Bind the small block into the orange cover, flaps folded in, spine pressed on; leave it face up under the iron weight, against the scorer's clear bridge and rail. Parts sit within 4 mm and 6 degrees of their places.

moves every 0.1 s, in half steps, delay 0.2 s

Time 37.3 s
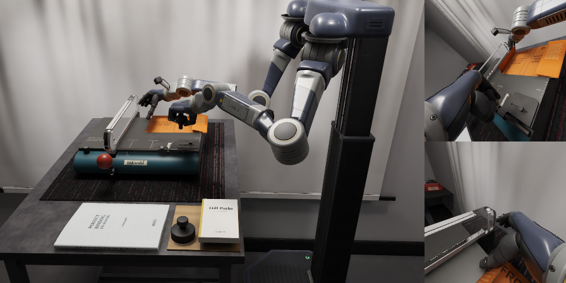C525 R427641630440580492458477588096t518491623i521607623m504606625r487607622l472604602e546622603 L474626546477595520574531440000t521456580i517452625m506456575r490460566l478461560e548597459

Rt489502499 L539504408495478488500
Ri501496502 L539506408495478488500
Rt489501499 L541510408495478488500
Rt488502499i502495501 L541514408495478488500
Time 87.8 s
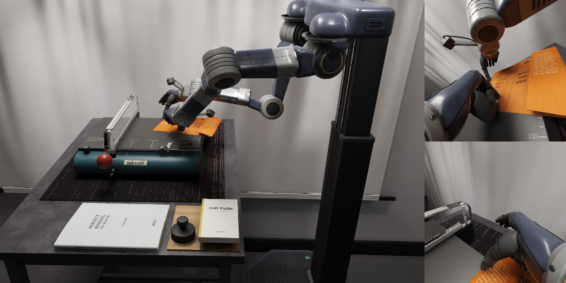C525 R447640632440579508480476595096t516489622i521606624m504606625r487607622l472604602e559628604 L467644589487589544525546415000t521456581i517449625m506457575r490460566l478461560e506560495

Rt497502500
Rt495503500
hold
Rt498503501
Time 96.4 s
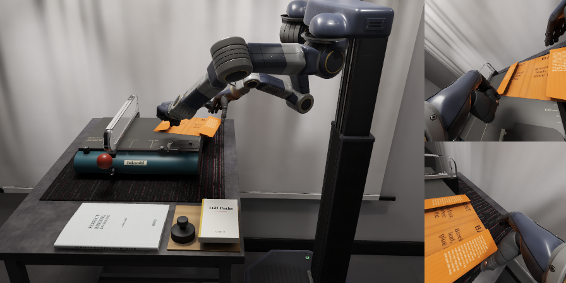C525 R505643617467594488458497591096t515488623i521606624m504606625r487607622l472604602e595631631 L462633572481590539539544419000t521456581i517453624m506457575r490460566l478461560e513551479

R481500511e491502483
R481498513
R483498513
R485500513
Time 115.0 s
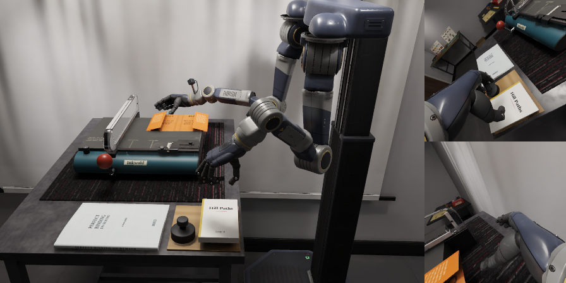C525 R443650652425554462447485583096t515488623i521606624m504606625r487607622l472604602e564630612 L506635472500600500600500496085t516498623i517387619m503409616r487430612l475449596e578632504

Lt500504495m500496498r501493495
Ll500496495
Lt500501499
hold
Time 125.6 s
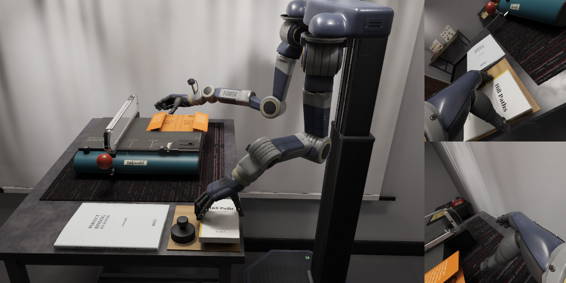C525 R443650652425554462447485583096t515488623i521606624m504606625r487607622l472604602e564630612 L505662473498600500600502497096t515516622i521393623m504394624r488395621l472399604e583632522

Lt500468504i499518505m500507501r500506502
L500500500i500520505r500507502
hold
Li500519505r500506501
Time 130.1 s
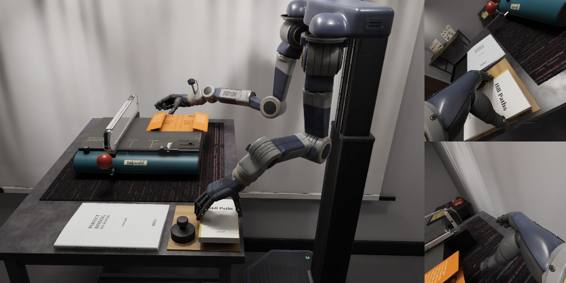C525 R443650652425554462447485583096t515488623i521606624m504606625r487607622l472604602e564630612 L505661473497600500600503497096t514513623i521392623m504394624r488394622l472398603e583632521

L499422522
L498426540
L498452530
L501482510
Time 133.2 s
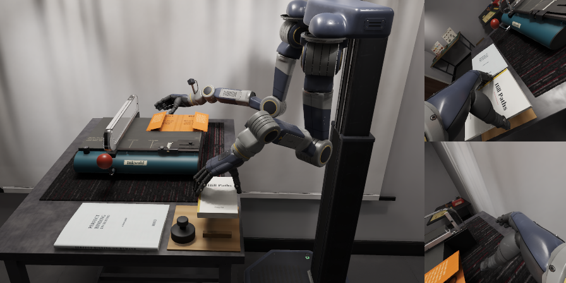C525 R443650652425554462447485583096t515488623i521606624m504606625r487607622l472604602e564630612 L504645478497600500600503497096t515512623i521392623m504394624r488394622l472398603e582633517

L491452600
L488458602
L488464602
L488472602
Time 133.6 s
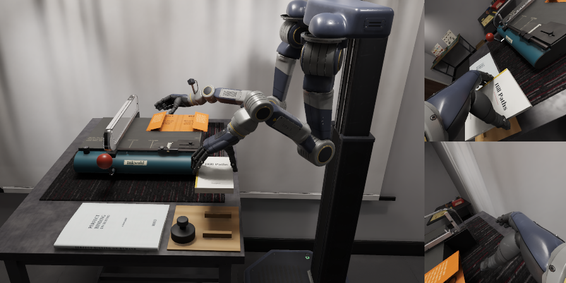C525 R443650652425554462447485583096t515488623i521606624m504606625r487607622l472604602e564630612 L502636498497600500600503497096t516512623i521392623m504394624r488394622l472398603e584633518

L486478603t499472504i499519505r501505501
L484486605
L484494607e431492444
L484500607e417486449
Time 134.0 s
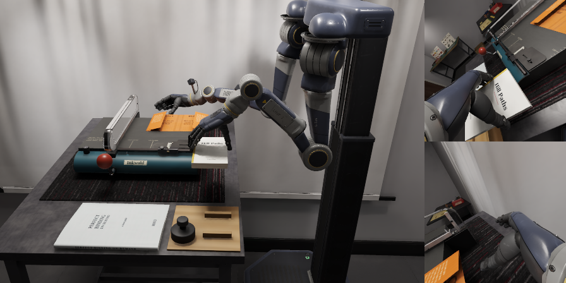C525 R443650652425554462447485583096t515488623i521606624m504606625r487607622l472604602e564630612 L499630521497600500600503497096t516512623i521392623m504393624r488394622l472398603e581633510

L482502605e406480469
L482504605e400476491
L484502605e403472511
L484502605t498472504i500520505e408468529
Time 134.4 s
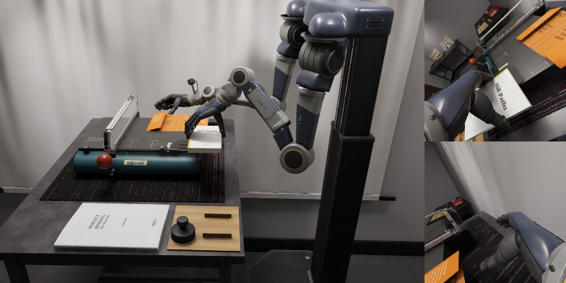C525 R443650652425554462447485583096t515488623i521606624m504606625r487607622l472604602e564630612 L494630545497600500600503497096t516512623i521392623m504394624r488394622l472398603e563630501

L484502605500498500500e417466544
L484502605e427466554
L484502605e438464563
L484504605e448464567
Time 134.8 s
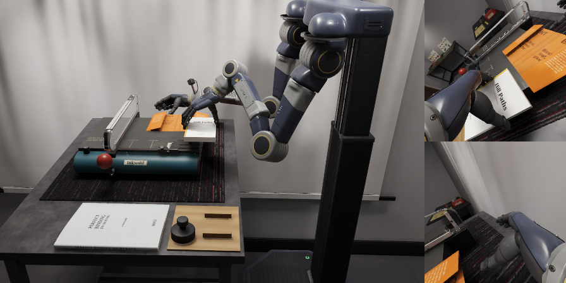C525 R443650652425554462447485583096t515488623i521606624m504606625r487607622l472604602e564630612 L490631568498600499600502497096t515513623i521392623m504394624r488394622l472398603e543623507

L484502605e456462572
L484502605e464460576
L482502601e474456577
L485502591e482458571
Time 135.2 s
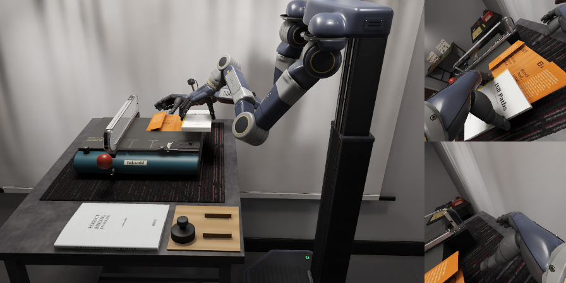C525 R443650652425554462447485583096t515488623i521606624m504606625r487607622l472604602e564630612 L486632592498600499600502498096t515513623i521392623m504394624r488394622l472398603e530614522

L488502575e491464560
L494500542e496480534
L497498510
hold
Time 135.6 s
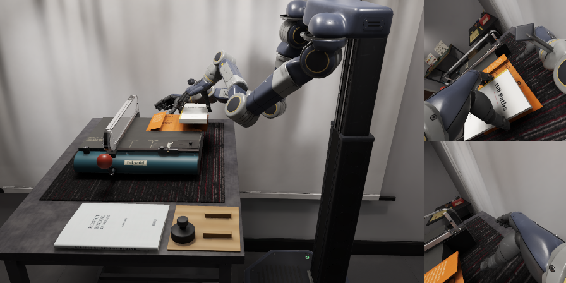C525 R443650652425554462447486583096t515488623i521606624m504606625r487607622l472604602e564630612 L482633613498600499600502498096t515513623i521392623m504394624r488394622l472398603e526605538

hold
hold
hold
hold
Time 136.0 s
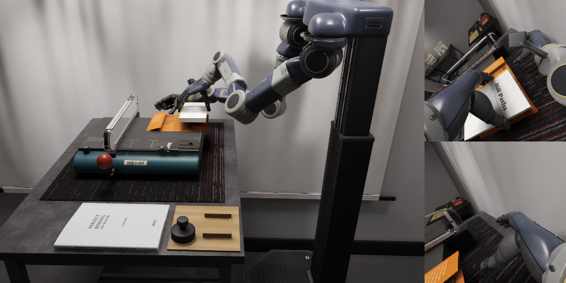C525 R443650652425554462447485583096t515488623i521606624m504606625r487607622l472604602e564630612 L482633615498600500600502498096t515513623i521392623m504394624r488394622l472398603e526605540

L502498496
hold
hold
hold
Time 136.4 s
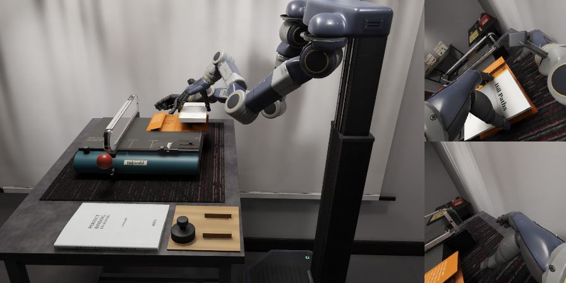C525 R443650652425554462447486583096t515488623i521606624m504606625r487607622l472604602e564630612 L482633615498600500600502497096t515513623i521392623m504394624r488394622l472398603e526605539

hold
hold
Lt500472504m499508501
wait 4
Lt500473504i499518504m500507501r500505501
hold
hold
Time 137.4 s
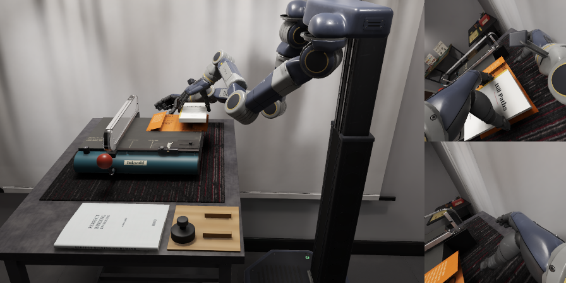C525 R443650652425554462447485583096t515488623i521606624m504606625r487607622l472604602e564630612 L482633614498600500600502497096t515513622i521392623m504394624r488394622l472398603e526605539

hold
hold
hold
hold
hold
hold
hold
hold
hold
hold
hold
hold
hold
hold
Lt499472504
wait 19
Lt498472504i501518504r500505501
hold
hold
hold
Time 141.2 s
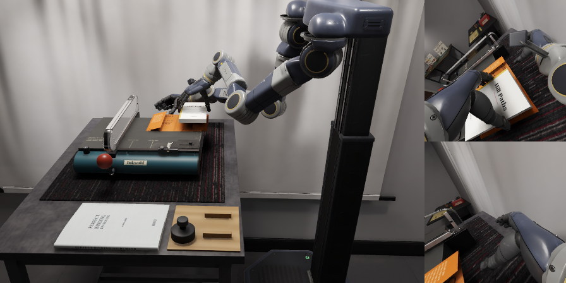C525 R443650652425554462447485583096t515488623i521606624m504606625r487607622l472604602e564630612 L482633614498600500600502497096t515513622i521393623m504394625r488394622l472398603e526605539

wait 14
Lt500472504i499517504
hold
hold
hold
hold
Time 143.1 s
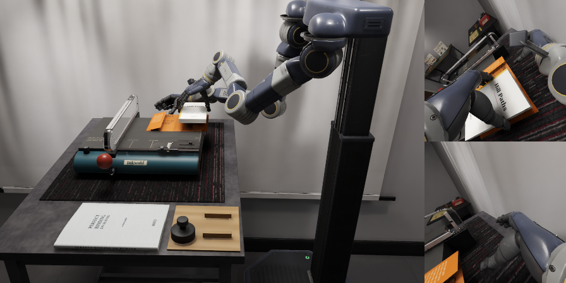C525 R443650652425554462447485583096t515488623i521606624m504606625r487607622l472604602e564630612 L482633614498600500600502497096t514513622i521393623m504394625r488394622l472398603e526605539

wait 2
L504522498
L508546500
L508544500
L504528498t499480504i500513504m500506501r500504501
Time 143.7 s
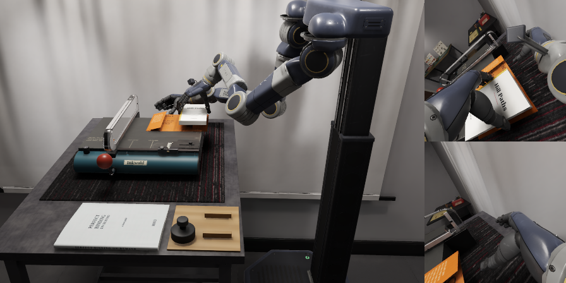C525 R443650652425554462447485583096t515488623i521606624m504606625r487607622l472604602e564630612 L482637615498600500600502497096t515513622i520393623m504394625r488394622l472398603e526605539

L502512498t500493502i500504502m500502501r500501500
Lt500501500i500500499m500499500r500499500l500499499
Lt500502499i500497498m500498499r500498499l500498498
Lt500502500i500498498m500496499r500496499l500496498
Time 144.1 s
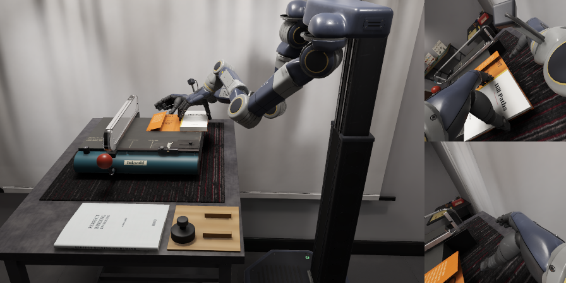C525 R443650652425554462447485583096t515488623i521606624m504606625r487607622l472604602e564630612 L482643615497600500600502497096t515514622i520392623m504394625r487394621l472398603e528608538

Li500497498m500497499r500497499l500497499
Lt500502500i500493496m500496498r500496498l500497498
L508500496502500500500t501509494i500488491m500494496r500494496l500495496
L514500497t501508495i501486490l501496497
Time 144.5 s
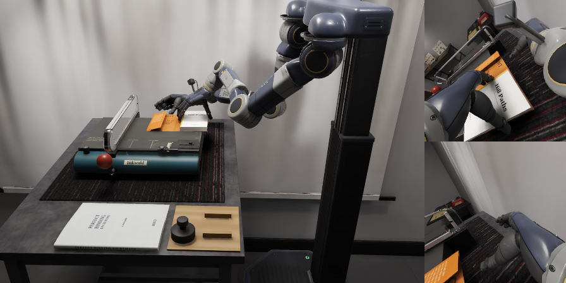C525 R443650652425554462447486583096t515488623i521606624m504606625r487607622l472604602e564630612 L482643615497600500600503497096t514518621i520391623m503390624r487390620l471394601e528608538

Lt500502497i501488489
Lt502498500i501491490l500496497
L502496498t502497501i500501500m501500500
Li500507507l499497497
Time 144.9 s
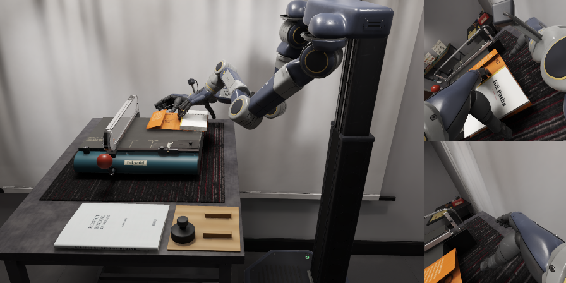C525 R443650652425554462447485583096t515488623i521606624m504606625r487607622l472604602e564630612 L484643615498600500600502497096t515523617i521377612m503384620r487384617l473391599e529609538

Li500509509
Li500507506m500501500l499497498
hold
Li500502501
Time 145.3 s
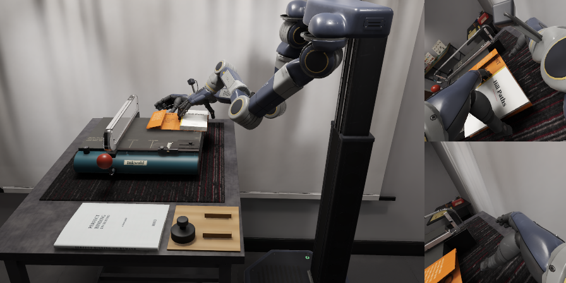C525 R443650652425554462447485583096t515488623i521606624m504606625r487607622l472604602e564630612 L484643615498600501600502498096t517522617i521383618m504384620r487384617l473391599e529609538

Lt498500500
L502496498
hold
hold
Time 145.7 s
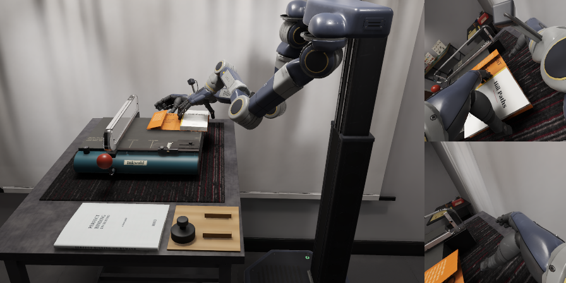C525 R443650652425554462447485583096t515488623i521606624m504606625r487607622l472604602e564630612 L484643615498600500600502497096t516521618i521386619m504385620r487384617l472387596e529609538

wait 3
L502464494
L501434490504496504500i499500500
L496444472511488511500
L492474456519482515500e505524454
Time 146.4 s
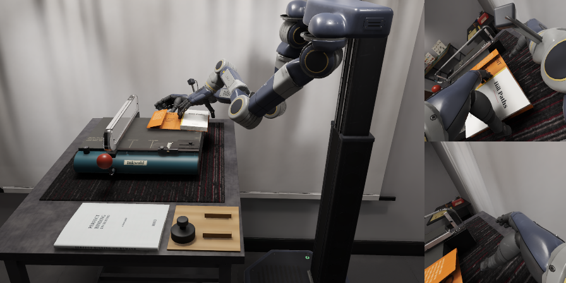C525 R443650652425554462447486583096t515488623i521606624m504606625r487607622l472604602e564630612 L484640615498600501600502497096t515521618i521386619m504385620r487384617l472387596e528608538

L491492447523480517500i501500500
L489496447525478517500i501500500
L491498449523478517500
L491498451523480517500
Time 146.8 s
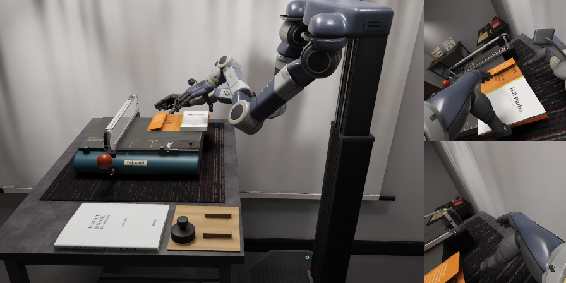C525 R443650652425554462447486583096t515488623i521606624m504606625r487607622l472604602e564630612 L482632607486598513599512510096t515521618i521386619m504385620r487384617l472387596e529612530

L491498451523480517500
L491498451523478517500
L489498451523478517500
L489500451523478517500
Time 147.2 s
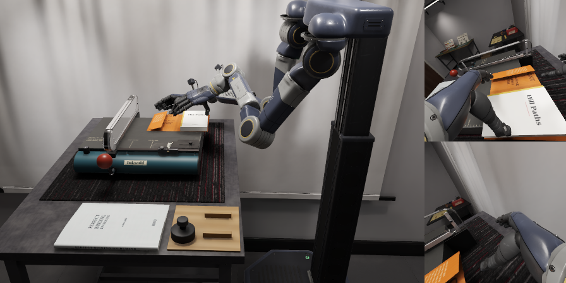C525 R443650652425554462447485583096t515488623i521606624m504606625r487607622l472604602e564630612 L478631597471592527593521529096t515521618i521386619m504385620r487384617l472387596e538620520

L489504453523480517500
L490508455521482517500e548520473
L492518469513488511500
L493526484
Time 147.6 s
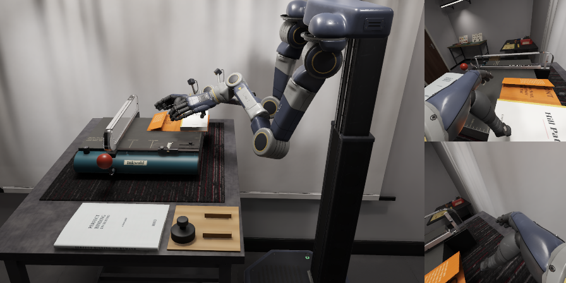C525 R443650652425554462447485583096t515488623i521606624m504606625r487607622l472604602e564630612 L475631587454581536584526548096t515521618i521386619m504385620r487384617l472387596e549627514

L496520494
hold
hold
hold
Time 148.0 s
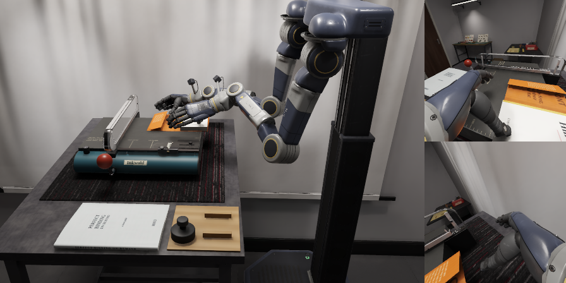C525 R443650652425554462447485583096t515488623i521606624m504606625r487607622l472604602e564630612 L473635583449577538580527554096t516521618i521386619m504385620r487384617l472387596e554629511

hold
L502500498
Lt499499501
hold
Lt498499500
hold
Lt497500500
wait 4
Lt497499499
hold
hold
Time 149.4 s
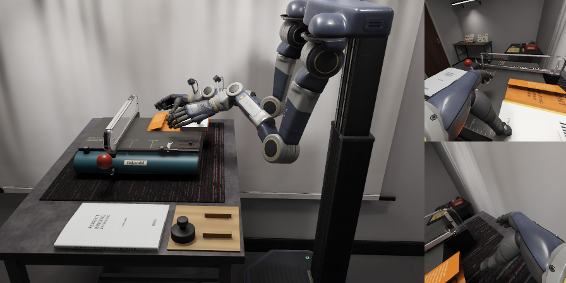C525 R443650652425554462447485583096t515488623i521606624m504606625r487607622l472604602e564630612 L473635583449577538580526554096t516521618i521386619m504385620r487384617l472387596e554629511

Lt497499500
Lt495499500
Lt496500500
Lt498500500
Lt499500500
Lt501500500
Lt502500500
Lt502500500
Lt502501500
hold
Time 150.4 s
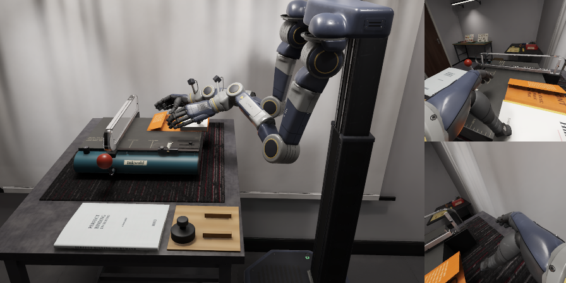C525 R443650652425554462447485583096t515488623i521606624m504606625r487607622l472604602e564630612 L473635582449577538580527554096t516521617i521386619m504385620r487384617l472387596e555629511

hold
Lt498500501
hold
Lt498499500
R500498492 Lt497499500
R498498472500498500500
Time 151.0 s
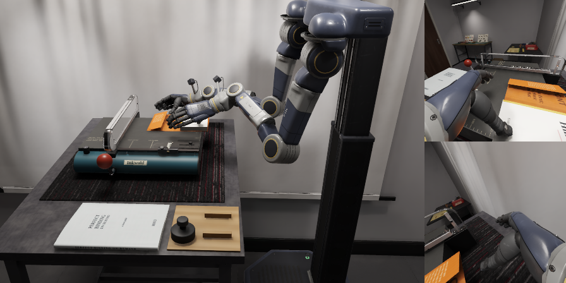C525 R443650652425554462447485583096t515488623i521606624m504606625r487607622l472604602e564630612 L473635583449577538580527554096t518522618i521386619m504385620r487384617l472387596e555629511

R495498454 Lt497499500
R495492448500498500500 Lt497499500
R497480454 L502500498
R499462474500498500500 Lt496499500
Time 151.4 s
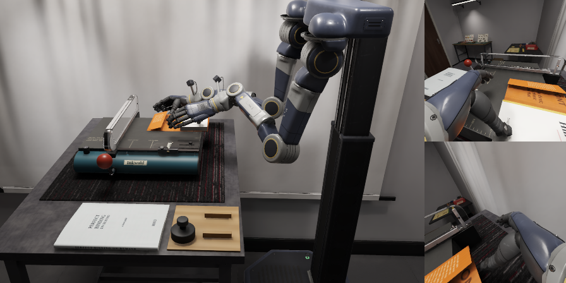C525 R442650645426554461446486583096t515488623i521606624m504606625r487607622l472604602e565631611 L473635583449577538580527554096t517521618i521386619m504385620r487384617l472387596e554629511

R507446490502498500500
R514436499504498498500
R524434497504498498500t500499500
R534438496506498496500
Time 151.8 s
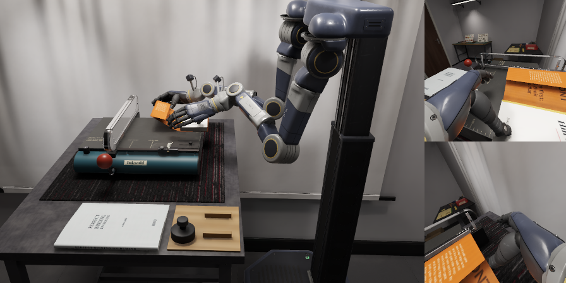C525 R443641641426555461445485582096t515488623i521606624m504606625r487607622l472604602e566630608 L473635583449577538580527554096t515521618i521386619m504385620r487384617l472387596e554629511

R542446494506498494500
R552454495506500492500
R559464491509502488500t501500499 Lt497500500
R563480487509506484500
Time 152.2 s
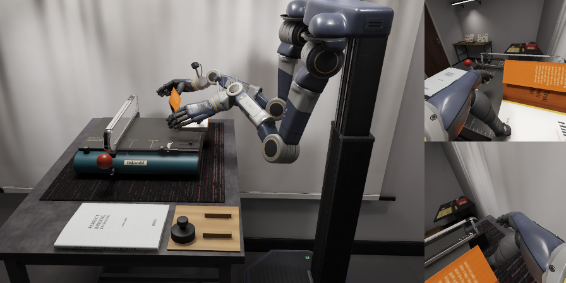C525 R451628640429559462443483581096t515488623i521606624m504606625r487607622l472604602e569631608 L473635583449577538580526554096t515521618i521386619m504385620r487384617l472387596e554629511

R565494486507508482500 L505494490t497500499
R565508484507508480500t500501501 L512478467
R561518479507508478500t500502501 L517466447494504502500t501500500r500502501l500502502
R557526475505510476500t500503501 L517466441484514499500t502493503i500504501m500502500
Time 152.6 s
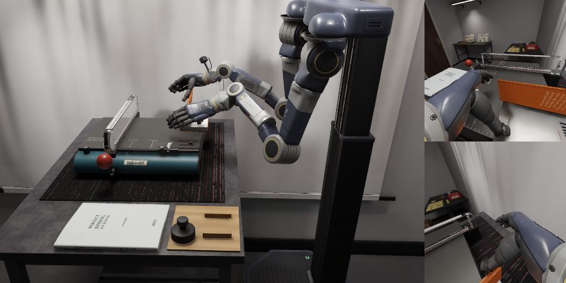C525 R464625638435569470446485583096t516488622i521606624m504606625r487607622l472604602e578632612 L473634581449577538580527554096t513521618i521386619m504385620r487384617l472387596e555629510

R556530471505512474500t500503501 L513474447476520495500t502497503i500504503m500504503r500504503l500504503
R552534469505512474500t500501500 L506482456474522495500
R548532467505510474500 L502488464472522494500t501500501i500503502m500503503r500505503l500504503
R550522465506508472500 L504490466472522494500t501497501i500503501m500501500
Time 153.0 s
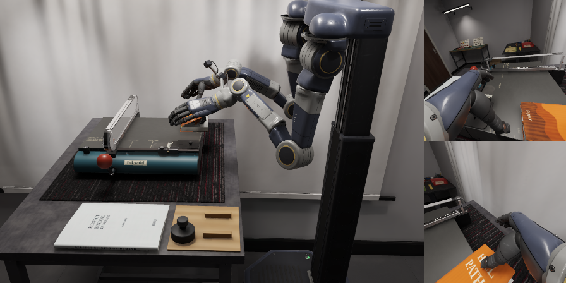C525 R477632633446581479451490587096t516492624i521606624m504606625r487607622l472604602e586633618 L477628569455583533586531541096t514517620i521388621m504388622r487387619l472391599e565631507

R552512461506506472500 L504488466472522494500t500492502i500506502m500502500r500504502l500504502
R550510459505504474500t499497500 L506488466472522494500t500497502i500503502m500504502
R542514462505502476500t499496500 L506488468474522495500t500498502i500503502r500504501l500503502e481494481
R525526473505500480500t499496499 L504490468474522495500t500499501i500502501m500504502r500503500l500501501e477492479
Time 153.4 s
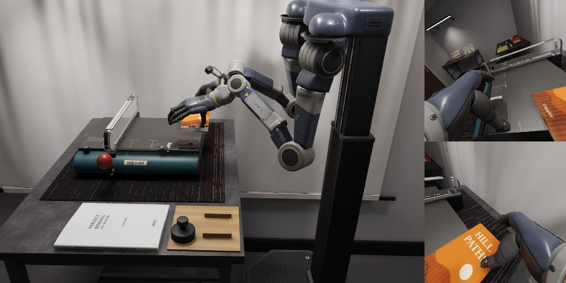C525 R489636626461591486456495589096t516492624i521606624m504606625r487607622l472604602e587633621 L477626561463590522593533518096t515513622i521394623m504390623r487392621l472395602e566631506

R509532484503498486500 L504492468472520494500t500496501i500504501m500505500r500504500e479492483
R502520492 L504490468472520494500t500494502i500502501m500502501l500502501
L506490468472522492500t500497501i500499500m500501500r500501500l500501500
L506490468472522492500t500494501m500501500r500503500l500502501
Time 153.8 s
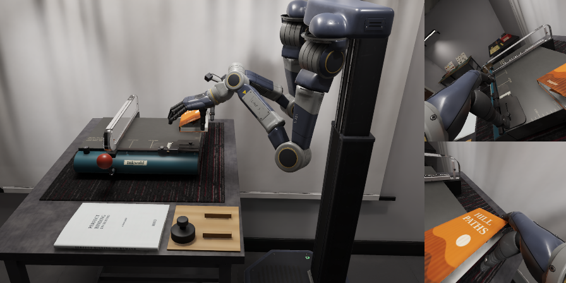C525 R494642621473596489456498590096t515487623i521606624m504606625r487607622l472604602e586633620 L478624554470595508595530496096t515510623i521400626m504396625r487397622l472397603e562630502

L506490466472522494500t500488502i500502501m500504500r500505500l500502501
L506490466474522495500t500497500i500503500m500504500r500504500
L506490468474520495500t500499499i500503500m500505500r500504500l500501501
L506490472476518495500i500499499m500505500r500502500
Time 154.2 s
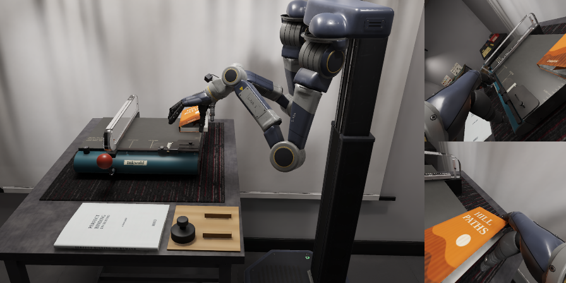C525 R494642621473596488455498589096t515487623i521606624m504606625r487607622l472604602e586633620 L479622546475596493594523474087t515501625i521400626m504398625r488401622l472402606e557628498

L505492478482514495500m500503500
L503496486490508497500i500496498
Li500496498
Lt500497501i500493498m500501500
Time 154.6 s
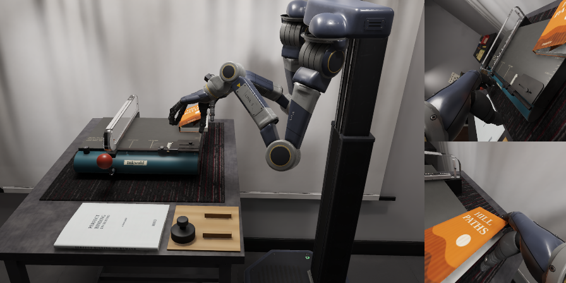C525 R494642621473596488455498589096t515487623i521606624m504606625r487607622l472604602e586633620 L480621540477595481591514460083t515502624i521405627m504403625r488403622l472403606e553625493

Ri501499500 Lt500492501i500495499m500502500
Lt500501500i500496498m500501500
Lm500499500
Ri500501500 L502500502i500502499m500499500
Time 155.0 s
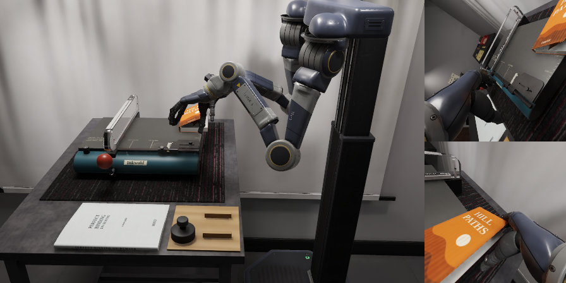C525 R494642621473596488455498589096t515487623i521605624m504606625r487607622l472604602e586633620 L480621539477595480590514460080t515498625i521401626m504405625r488403622l472403606e553625493

Li500499500
Ri499500500 Li500502500
hold
hold
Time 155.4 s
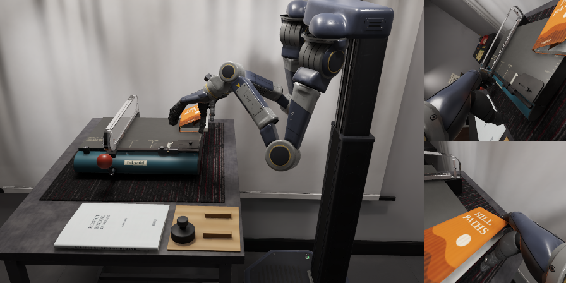C525 R494642621473596488455498589096t515487623i522607624m504606625r487607622l472604602e586633620 L480621540477595480591514460085t515502624i521401626m504404625r488403622l472403606e553625493

hold
hold
hold
hold
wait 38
